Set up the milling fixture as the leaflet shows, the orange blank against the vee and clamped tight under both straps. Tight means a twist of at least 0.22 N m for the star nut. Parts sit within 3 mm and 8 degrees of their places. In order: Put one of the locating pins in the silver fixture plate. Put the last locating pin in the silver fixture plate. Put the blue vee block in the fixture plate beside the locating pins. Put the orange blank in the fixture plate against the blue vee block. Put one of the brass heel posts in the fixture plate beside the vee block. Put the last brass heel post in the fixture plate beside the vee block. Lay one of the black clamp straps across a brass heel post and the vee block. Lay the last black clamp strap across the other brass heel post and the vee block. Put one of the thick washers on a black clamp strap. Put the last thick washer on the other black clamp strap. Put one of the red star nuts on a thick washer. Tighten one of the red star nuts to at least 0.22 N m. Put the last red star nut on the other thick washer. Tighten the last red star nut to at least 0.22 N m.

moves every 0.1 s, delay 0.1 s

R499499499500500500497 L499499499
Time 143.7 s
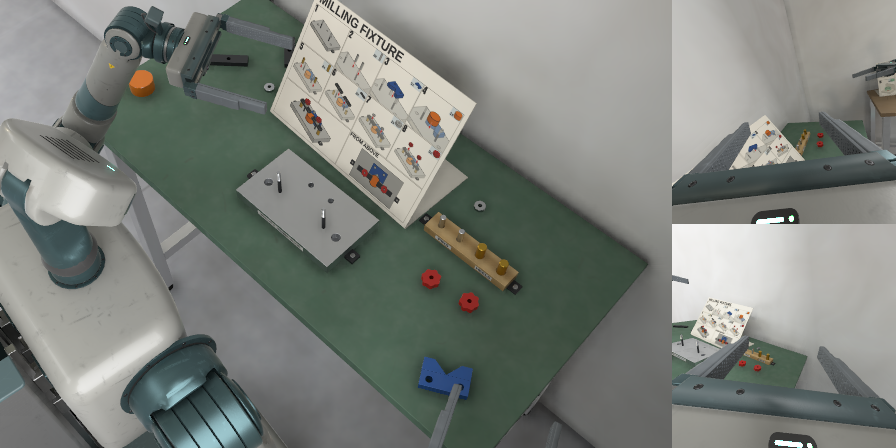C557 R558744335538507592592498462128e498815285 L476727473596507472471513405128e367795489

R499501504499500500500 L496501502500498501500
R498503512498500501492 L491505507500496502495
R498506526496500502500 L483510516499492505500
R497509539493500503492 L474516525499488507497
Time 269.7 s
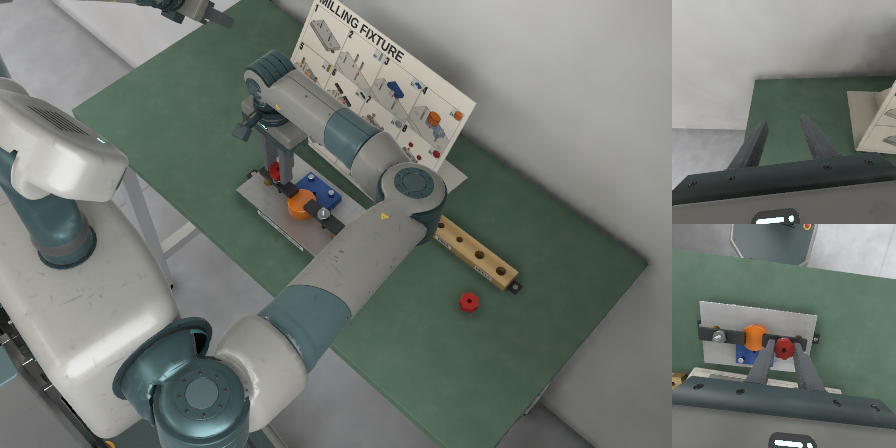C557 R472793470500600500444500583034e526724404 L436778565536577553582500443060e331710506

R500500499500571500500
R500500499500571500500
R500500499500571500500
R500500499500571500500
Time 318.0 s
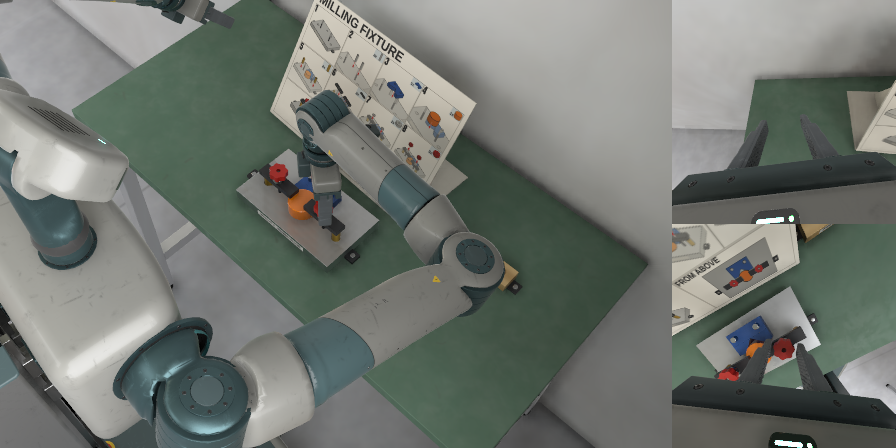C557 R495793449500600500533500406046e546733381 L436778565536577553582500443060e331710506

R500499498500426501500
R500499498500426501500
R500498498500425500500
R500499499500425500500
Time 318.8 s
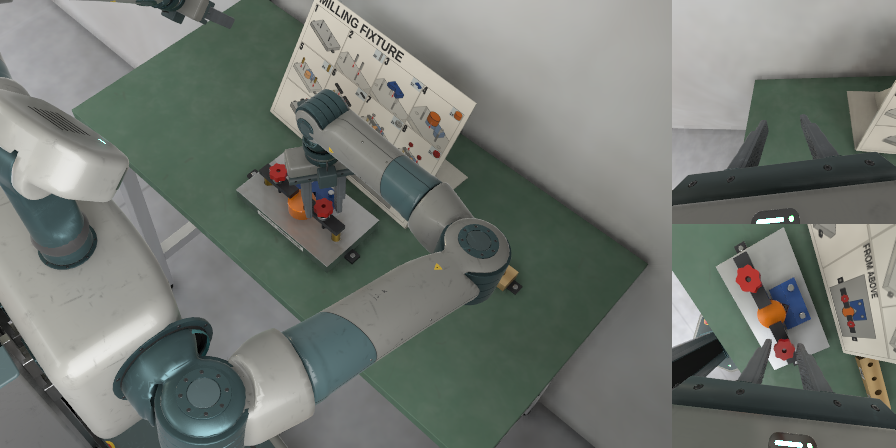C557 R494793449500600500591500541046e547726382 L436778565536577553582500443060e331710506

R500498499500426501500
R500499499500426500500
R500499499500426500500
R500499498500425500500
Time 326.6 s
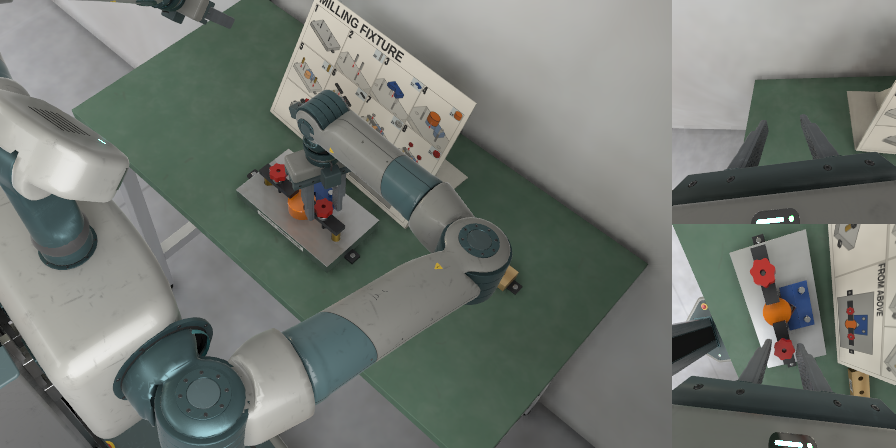C557 R495793449500600500582500557046e547725382 L436778565536577553582500443060e331710506

R500499498500430501500
R500499498500430501500
R500499498500430501500
R500499499500431500500
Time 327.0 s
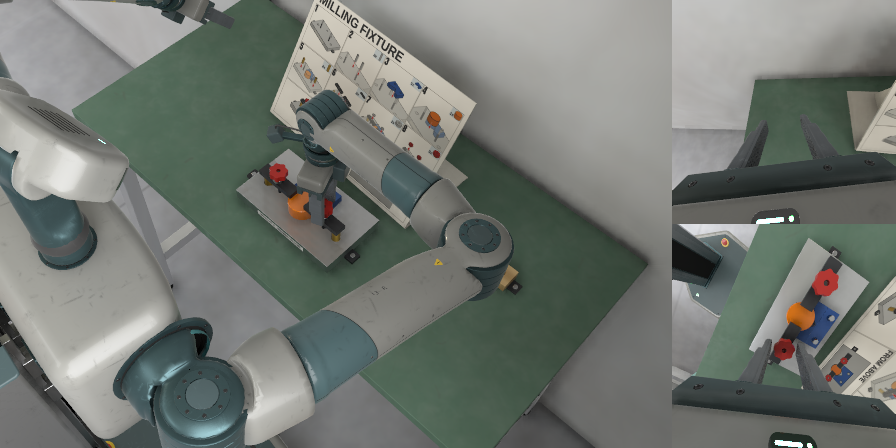C557 R495793448500600500518500598046e547722382 L436778565536577553582500443060e331710506

R500499499500431500500
R500499499500431500500
R499499499500430500500
R499499499500430500500
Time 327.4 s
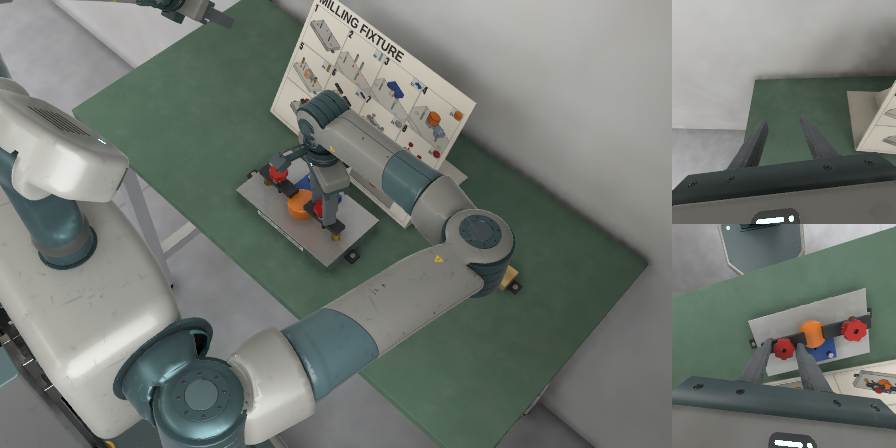C557 R495793449500600500445500583046e547720382 L436778565536577553582500443060e331710506

R499499498500430500500
R500499498500430500500
R500499498500430500500
R500499499500430500500
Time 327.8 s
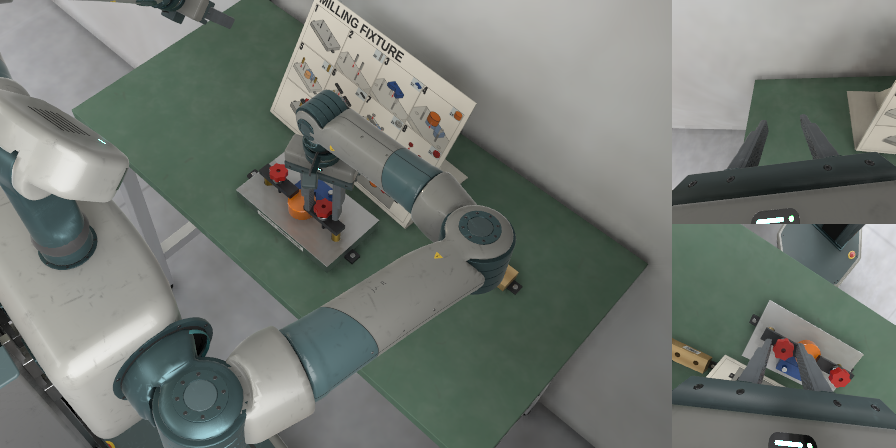C557 R494793449500600500402500520046e547719382 L436778565536577553582500443060e331710506

R500499499500434500500
R500499499500452500500
R500499499500473500500
hold
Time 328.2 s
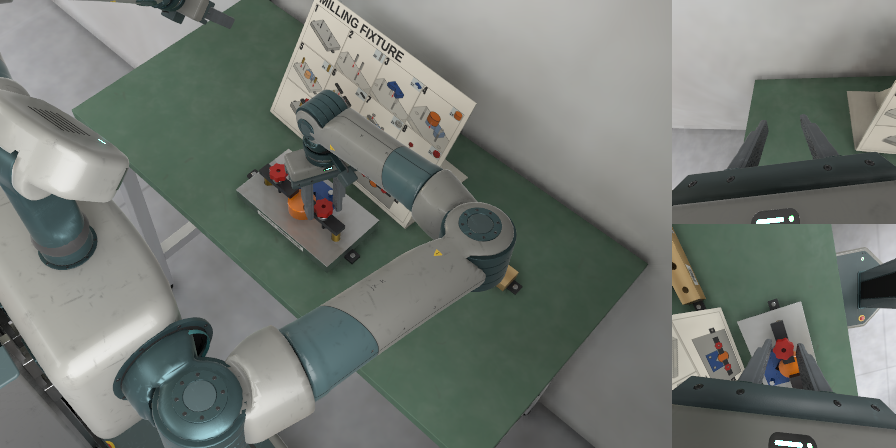C557 R495793449500600500411500455046e547717383 L436778565536577553582500443060e331710506

hold
hold
R500499498501500500460
R500499498501500500460
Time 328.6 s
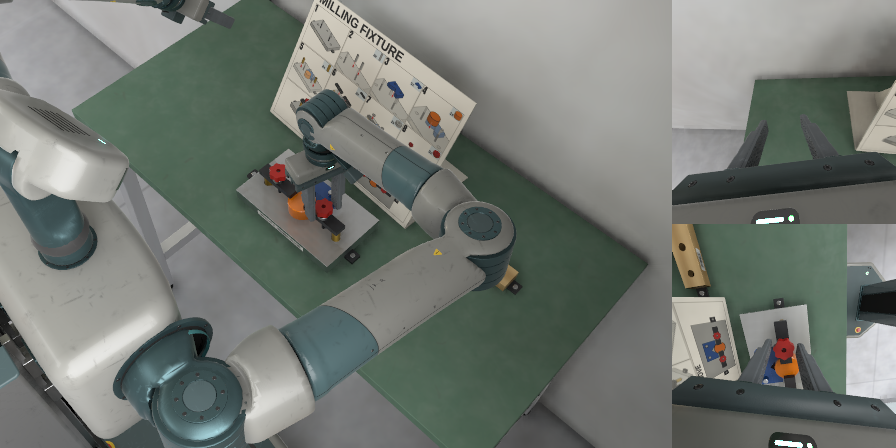C557 R495793449500600500413500451046e547717383 L436778565536577553582500443060e331710506

R500499498500500500465
R500499498500500500500
R500499498500504500500
R500499498500521500500
R500499498500542500500
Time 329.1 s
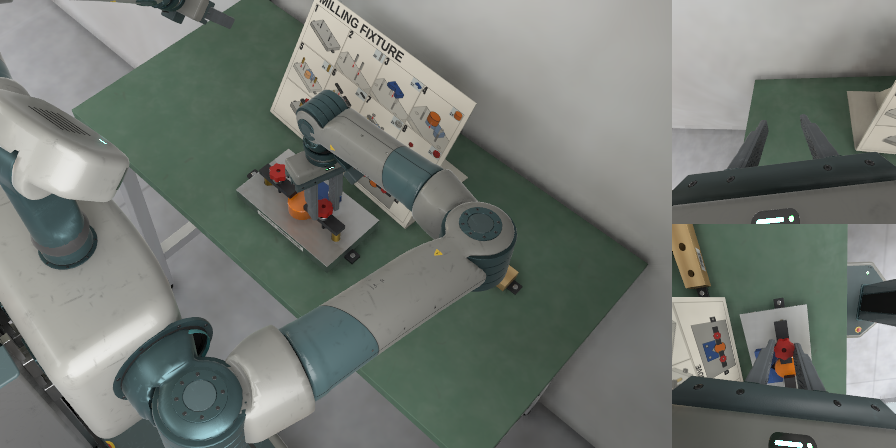C557 R495793449500600500412500452034e547717382 L436778565536577553582500443060e331710506

R500499498500559500500
R499499498500567500500
R499499498500569500500
R499499498500569500500
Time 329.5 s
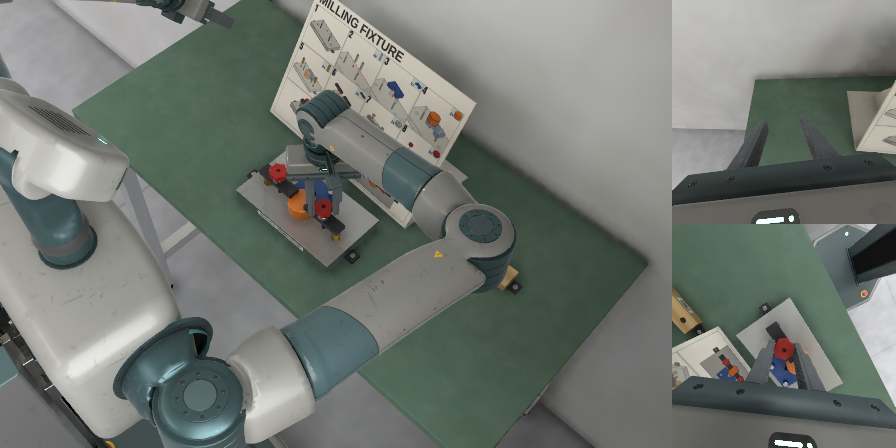C557 R495793449500600500401500512034e547719382 L436778565536577553582500443060e331710506

R499499498500569500500e499503501
R499499498500570500500
R499499498500570500500
R499499498500570500500
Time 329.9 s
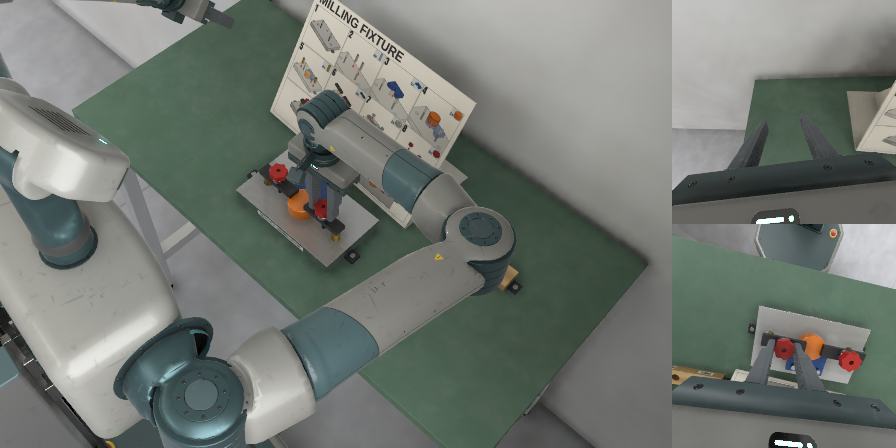C557 R495793449500600500438500578034e547720382 L436778565536577553582500443060e331710506

R499499498500569500500
R499499498500569500500
R499499498500570500500
R499499498500570500500
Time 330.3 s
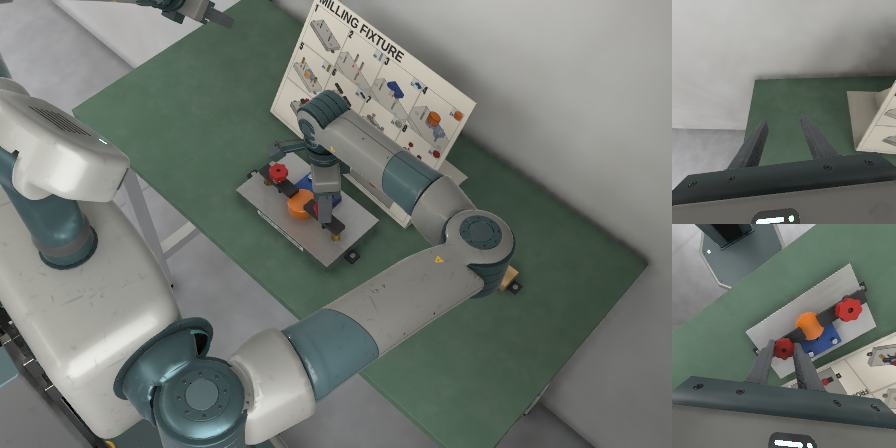C557 R495793449500600500510500600034e547722382 L436778565536577553582500443060e331710506

R499499498500570500500
R499499499500569500500
R499499499500569500500
R499499499500569500500
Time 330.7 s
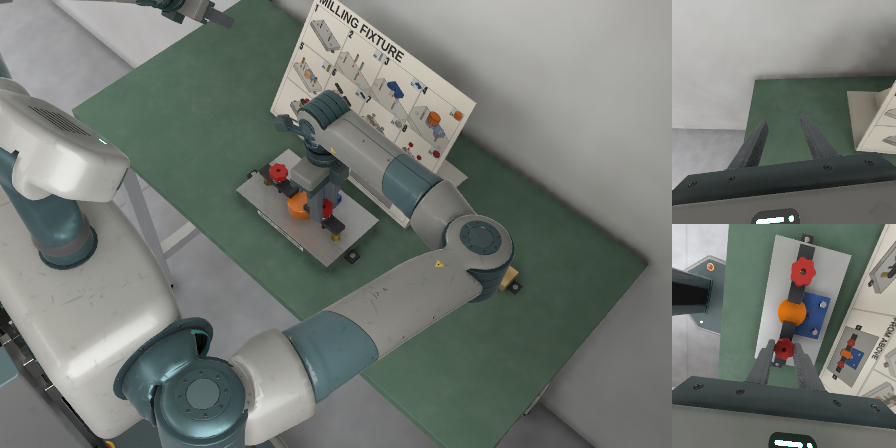C557 R495793449500600500577500564034e547725381 L436778565536577553582500443060e331710506

R499499499500570500500
R499499499500570499500
R499499499500570499500
R499499499500570499500
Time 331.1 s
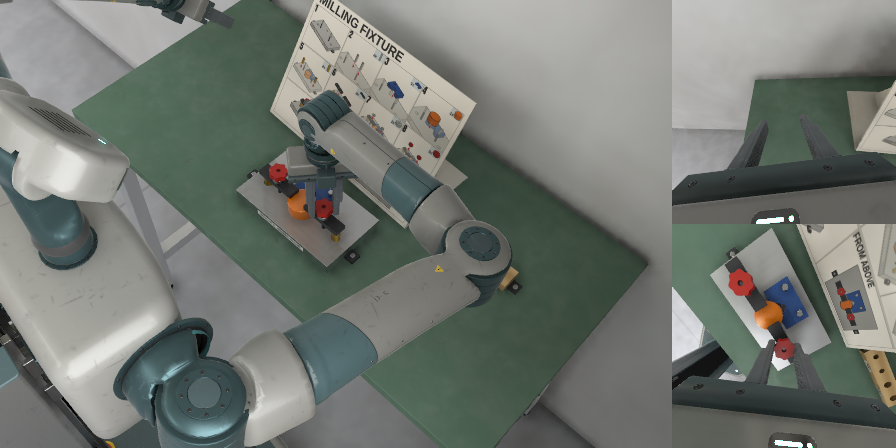C557 R495794449500600500600500492034e547728381 L436778565536577553582500443060e331710506

R500499499500570500500
R500499499500569500500
R500499499500569500500
R500499499500569500500
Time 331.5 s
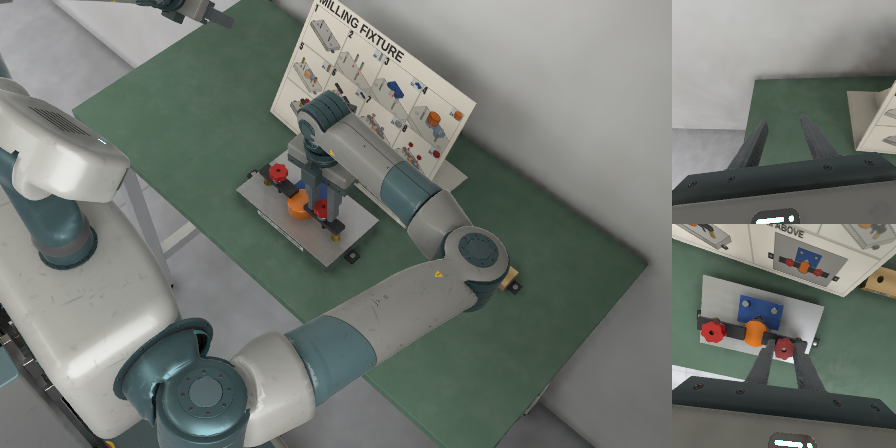C557 R495794449500600500566500425034e546732381 L436778565536577553582500443060e331710506

R500499499500570500500
R500499499500570500500
R500499499499570500500
R500499498500566500500
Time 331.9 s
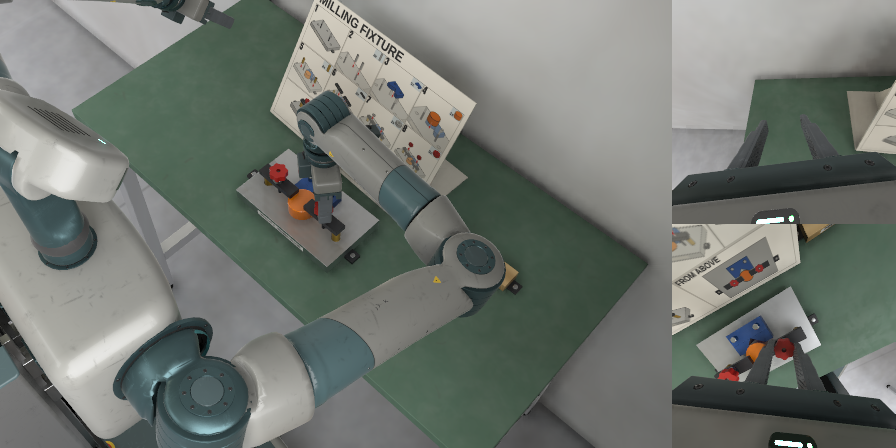C557 R495794449500600500494500400034e545736381 L436778565536577553582500443060e331710506

R500499498500548500500
R500499498500527500500
hold
hold
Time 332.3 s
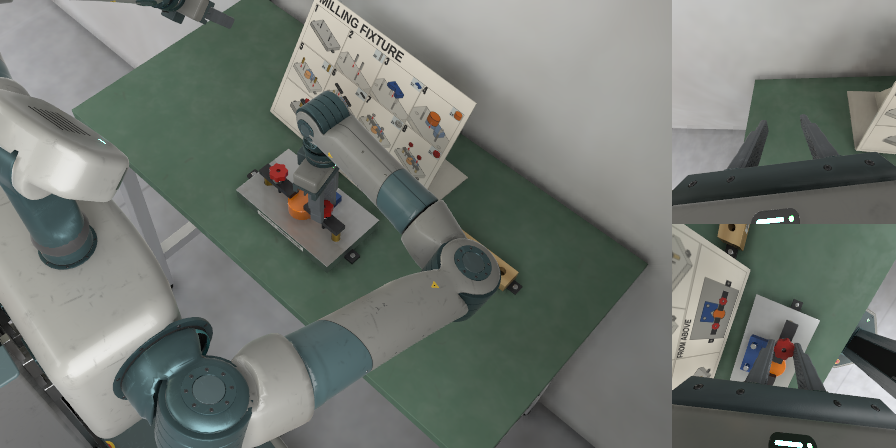C557 R495794449500600500446500416034e545738381 L436778565536577553582500443060e331710506

hold
hold
R500499498500500500512
hold
hold
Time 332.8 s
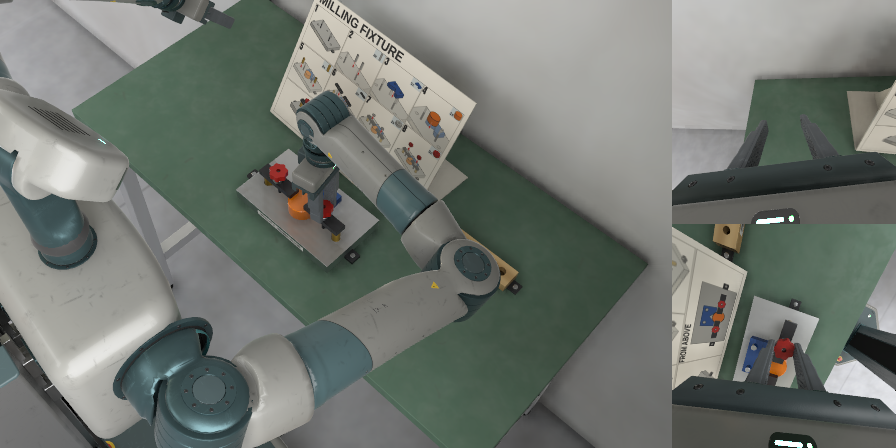C557 R495794449500600500445500416046e545738380 L436778565536577553582500443060e331710506

hold
R499499499500488500500
R499499499500466500500
R499499499500445500500
